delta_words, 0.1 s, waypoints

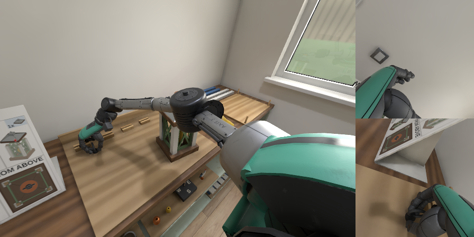R -325 472 430, -1 100 0, -94 -1 -34, 14, tips 15 30 124, 24 60 125, 7 59 125, -10 40 64, -21 39 58. L -503 -2 9, 55 -2 83, 83 8 -55, 96, tips 15 12 123, 21 -106 124, 4 -106 125, -13 -107 122, -28 -104 102. Base. Head -44 30. Camera 498, 4 56 83, 100 -7 0

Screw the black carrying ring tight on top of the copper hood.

R up 20 tipaway 0 close 14t502518494i499491497m499491496r500500497l500500499 L down 1 B500500500 E501500
